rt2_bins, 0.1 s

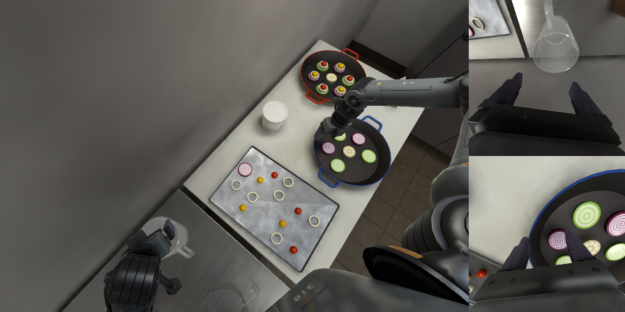R 320 -594 1078, 0 0 -100, -41 -91 0, 70. L 335 144 1291, 42 0 -91, 0 100 0, 94. Base. Head -35 69. Camera 206 -32 1893, 30 -21 -93, -57 -82 0

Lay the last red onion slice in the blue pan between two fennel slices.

0 133 146 129 129 128 131 65 128 128 128 128 128 128 0 128 128 128 128 128
